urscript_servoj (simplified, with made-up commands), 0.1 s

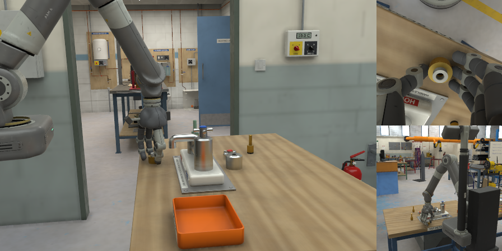R joints -3 27 12 122 -19 36 -89, 494 106 29, 0 1 -100, -20 98 1, 38, tips 0 -30 177, 30 31 178, 0 31 180, -30 31 178. Torso joints 790. Camera 304 -1018 349, 27 95 -19, 96 -28 -3
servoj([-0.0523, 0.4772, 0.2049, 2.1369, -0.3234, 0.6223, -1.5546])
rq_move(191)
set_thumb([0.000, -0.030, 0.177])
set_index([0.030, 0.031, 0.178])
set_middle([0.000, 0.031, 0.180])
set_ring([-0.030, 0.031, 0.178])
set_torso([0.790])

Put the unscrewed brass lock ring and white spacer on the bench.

servoj([-0.0561, 0.4886, 0.2014, 2.1332, -0.3267, 0.6177, -1.5494])
rq_move(216)
set_thumb([0.000, -0.021, 0.175])
set_middle([0.000, 0.017, 0.177])
